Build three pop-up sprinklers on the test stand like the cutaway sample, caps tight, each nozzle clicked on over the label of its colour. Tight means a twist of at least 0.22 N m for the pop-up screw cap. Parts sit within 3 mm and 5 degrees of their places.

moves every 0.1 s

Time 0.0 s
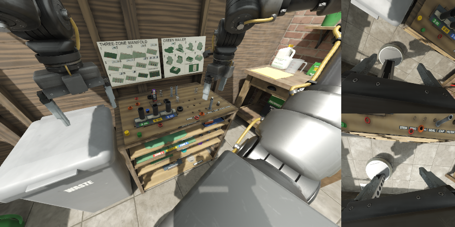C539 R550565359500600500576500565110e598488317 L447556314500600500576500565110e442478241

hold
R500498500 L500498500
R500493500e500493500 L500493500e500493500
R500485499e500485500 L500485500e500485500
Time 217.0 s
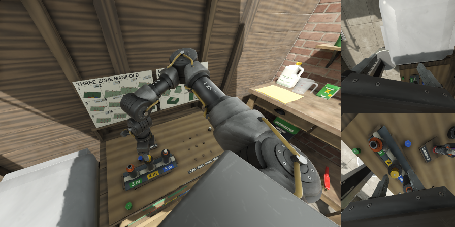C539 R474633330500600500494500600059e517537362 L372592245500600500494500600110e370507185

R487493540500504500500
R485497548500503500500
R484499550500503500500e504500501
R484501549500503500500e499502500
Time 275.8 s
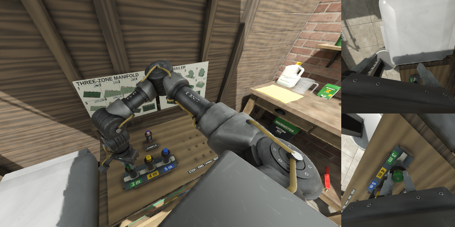C539 R454640316500600500403500526033e496544352 L372592245500600500494500600110e370507184

hold
R501495499
R500487500
R504479504500500500540e508482502
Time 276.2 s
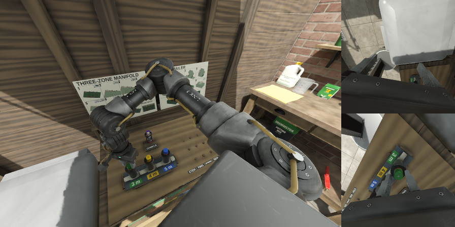C539 R454636316499600500403499526036e496542352 L372592245500600500494500600110e370507185

R512476510500500500540e517478506
R523476519500500500540
R533477528500500499540
R538478533500500499531
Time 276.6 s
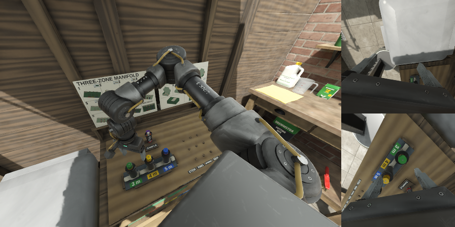C539 R463626324500600500403500526093e508533357 L372592245500600500494500600110e370507185

R539479534
R534482530
R526488522500500500500e536487507
R516494512e521488502
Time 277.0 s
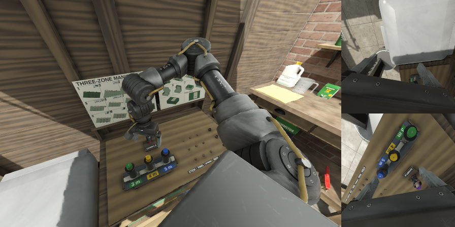C539 R477619335499600500403500526110e527528362 L372592245500600500494500600110e369507184

R506497505e508493500
hold
hold
hold
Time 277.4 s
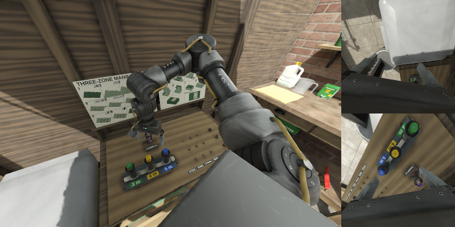C539 R478618337500600500403500526110e530526362 L372592245500600500494500600110e370507185

hold
hold
hold
hold
